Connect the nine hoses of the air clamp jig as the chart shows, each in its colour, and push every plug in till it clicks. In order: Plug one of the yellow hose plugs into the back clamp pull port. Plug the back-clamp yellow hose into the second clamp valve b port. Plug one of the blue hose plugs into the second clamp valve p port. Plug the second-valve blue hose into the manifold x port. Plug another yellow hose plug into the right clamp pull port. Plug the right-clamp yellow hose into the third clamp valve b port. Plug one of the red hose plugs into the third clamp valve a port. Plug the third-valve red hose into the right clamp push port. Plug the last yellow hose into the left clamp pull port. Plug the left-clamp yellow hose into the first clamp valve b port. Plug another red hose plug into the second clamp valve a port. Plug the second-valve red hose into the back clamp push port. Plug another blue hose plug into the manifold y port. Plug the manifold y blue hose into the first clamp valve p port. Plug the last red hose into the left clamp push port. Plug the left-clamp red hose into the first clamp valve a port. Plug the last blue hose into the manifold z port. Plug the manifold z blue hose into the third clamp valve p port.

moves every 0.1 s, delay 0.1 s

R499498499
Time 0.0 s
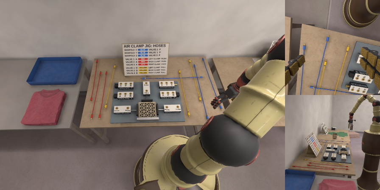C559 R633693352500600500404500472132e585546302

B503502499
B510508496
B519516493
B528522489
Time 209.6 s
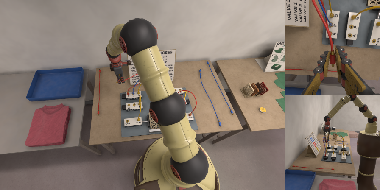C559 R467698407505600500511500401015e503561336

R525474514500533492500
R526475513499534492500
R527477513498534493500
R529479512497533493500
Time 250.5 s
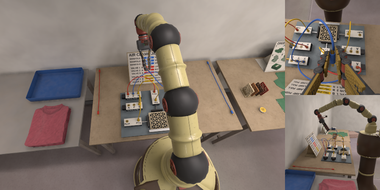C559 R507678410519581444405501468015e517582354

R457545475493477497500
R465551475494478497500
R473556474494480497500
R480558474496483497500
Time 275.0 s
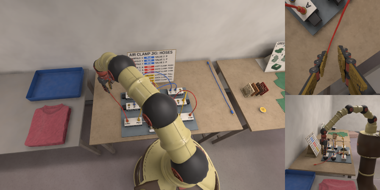C559 R432736413496600503432500426028e485602342

R474515541507524507500
R477521537506515504500
R483525528504507502500
R491523515
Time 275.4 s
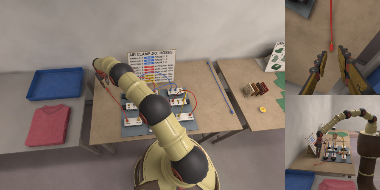C559 R424744426493599510420500440028e483620346

R498517505
R502508499
hold
hold
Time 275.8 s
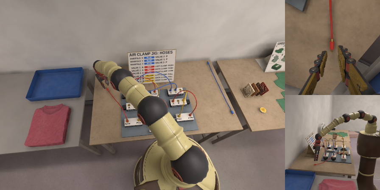C559 R423749428492599511420500441028e482626347

hold
hold
hold
hold
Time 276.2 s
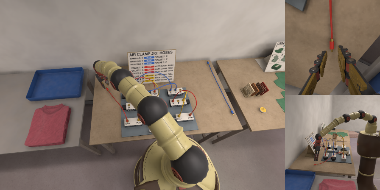C559 R423750428492599511420500441028e482626347

R503497498
hold
hold
hold
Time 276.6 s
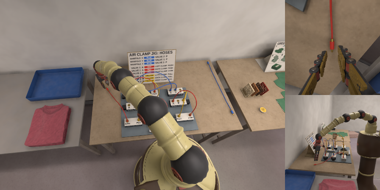C559 R423749428492599511420500440028e482626347

R504511496500502500500
R506524494500503500500
R507533493500503500500
R504530496
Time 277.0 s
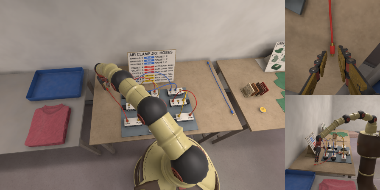C559 R425760427493599511418500443028e482632347

R503523497
R503515497
R502505499
hold
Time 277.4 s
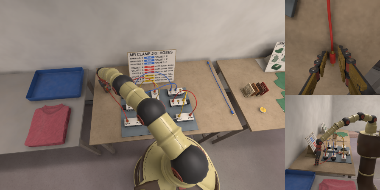C559 R425766426493599511418501443028e482638347

hold
hold
R501499499
R501500499
hold
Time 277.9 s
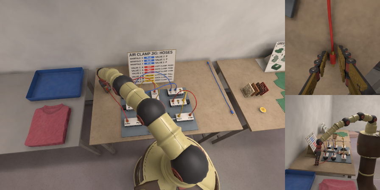C559 R425766426493599511418500443028e482639347

hold
hold
R501500499500501500472
hold
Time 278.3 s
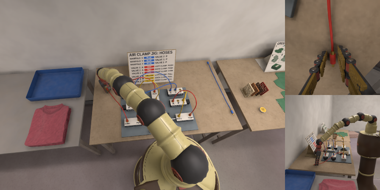C559 R425766426493599510417500444028e482639348

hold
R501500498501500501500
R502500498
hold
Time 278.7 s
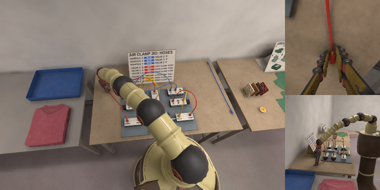C559 R425766426492599511417500444015e482639347

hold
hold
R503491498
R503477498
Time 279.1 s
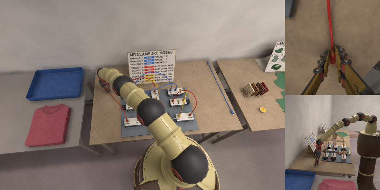C559 R425765426492599511417500444015e483638347

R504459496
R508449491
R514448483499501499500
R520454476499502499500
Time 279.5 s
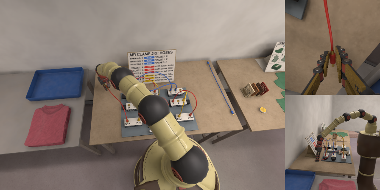C559 R428748423492599512417500444016e484616345

R527462468499503499500
R534470461499503499500
R539477456495503497500
R542482453489504493500
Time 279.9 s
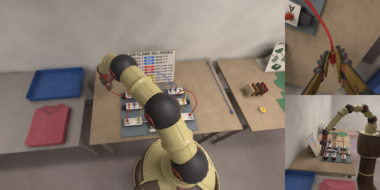C559 R440736408493599511415500448015e490593338

R545486453481504489500
R547490454474504485500
R550493458470504483500
R552493463469503483500
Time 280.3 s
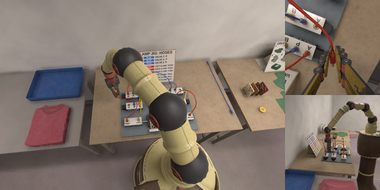C559 R459731390511597480412500453015e493590341

R548489468472503485500
R540483473476503487500
R531487479480502489500
R523499484483501491500
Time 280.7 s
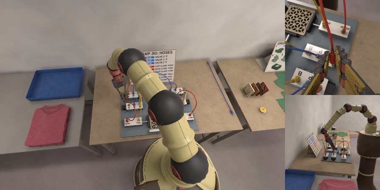C559 R475727378526582448410500456015e495598347

R516517490486501493500
R509533496488501494500
R505537500491501496500
R502531500495500498500
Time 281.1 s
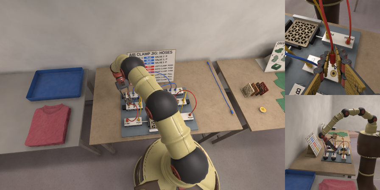C559 R479739376532568434410500457015e495619353

R501517500
R501506498
hold
hold
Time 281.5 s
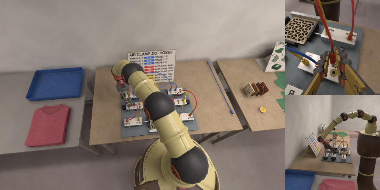C559 R479743376532568434410500457015e494624354

hold
hold
hold
R501498500
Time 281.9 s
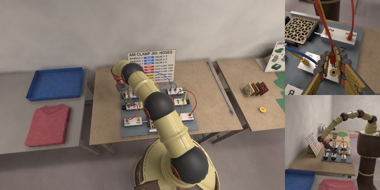C559 R479743376532568434410500457015e494624354

hold
hold
hold
R500507502
R498515506
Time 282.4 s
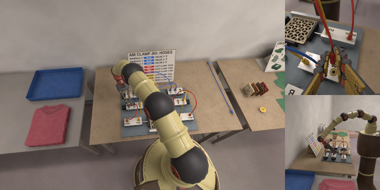C559 R479743377532568434410500457015e494626354

R499518504
R500513502
R501506499
hold
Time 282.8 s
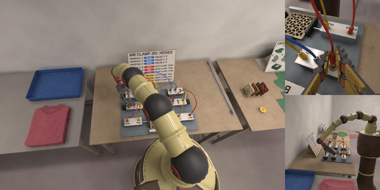C559 R478749379532568434410500457015e494633355

R503500497
hold
hold
R502500499
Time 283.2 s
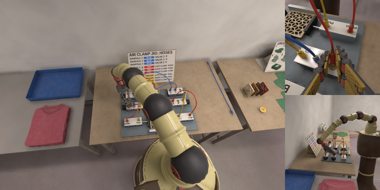C559 R477750379532568434410500457015e494633355

R501501501
R500501504
R498500508
R497500511
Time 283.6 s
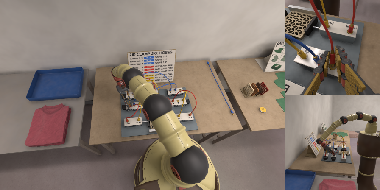C559 R477750380532567433410500457015e493637356

R496501512
R497503510
R499506504
R501506500
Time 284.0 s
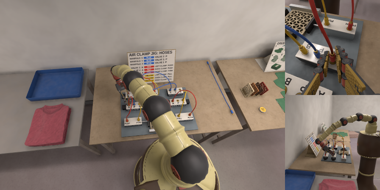C559 R475750384532567433410500457015e494641356

R502507498
R503509497
R503508496
R503507496
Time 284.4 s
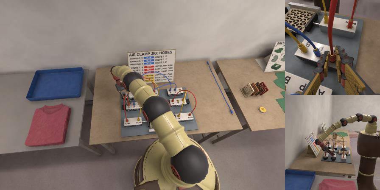C559 R475751385532567433410500457015e493642357

hold
hold
R502502498
R502498499
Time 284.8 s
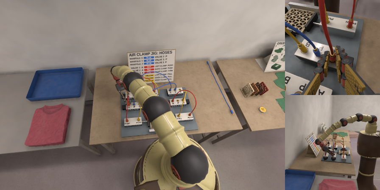C559 R475751384532567433410500457015e493642357

R501497500
hold
hold
hold
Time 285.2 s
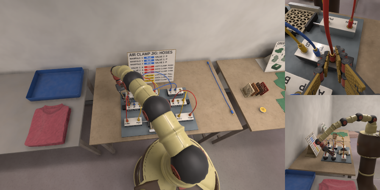C559 R475751384532567433410500457015e494641356

hold
R501495500
R501494500
hold
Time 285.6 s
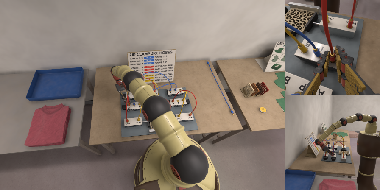C559 R475751383532568434410500457015e494640355

hold
hold
R502497498
hold
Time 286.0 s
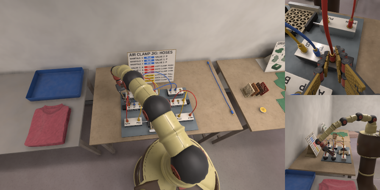C559 R476751383532568434410500457015e494639355

hold
hold
R502498498500500500500
hold
hold
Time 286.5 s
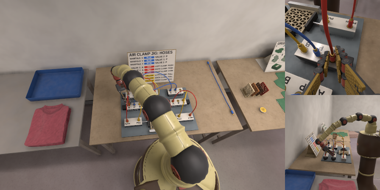C559 R476751383532568434410500457015e494638355

hold
R502498498500500500500
hold
hold
hold
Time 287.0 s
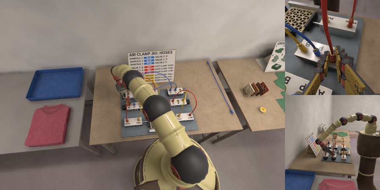C559 R476751383531569434410500457015e494638355

R502498498500500500515
R502498498500500500513
hold
hold
hold
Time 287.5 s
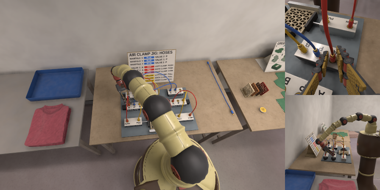C559 R476751383532568434410500457028e494638355

hold
R500497500
R497487508
R493474518
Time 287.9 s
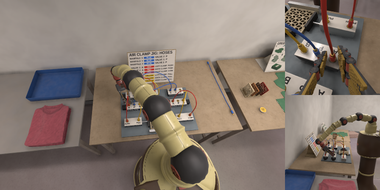C559 R475750384532568434410500457028e494639355

R489459526500500500500
R487449528
R489444523500502500500
R494444515500503500500
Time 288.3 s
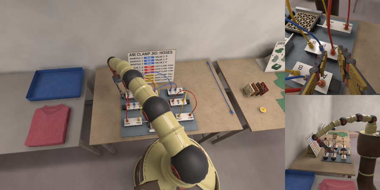C559 R469729396530569434409500458028e494637357

R504449507501505500500
R515456502501507500500
R529465498502510501500
R540473495503512501500
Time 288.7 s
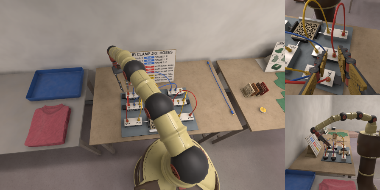C559 R474714398524570433406500466028e499618358

R548477493504516501500
R555479491505521501500
R561480490507525501500
R564483489508529500500
